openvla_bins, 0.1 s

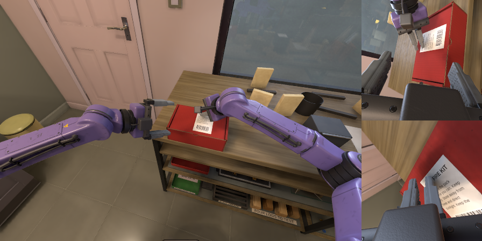R 98 -41 676, -32 8 94, 35 94 4, 13. L -45 -8 514, 80 -7 59, -13 95 29, 94. Base. Head 0 46. Camera 1338, 0 -69 -72

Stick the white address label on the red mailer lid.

128 125 125 128 128 128 35 128 128 128 128 128 128 255 128 128 128 128 128
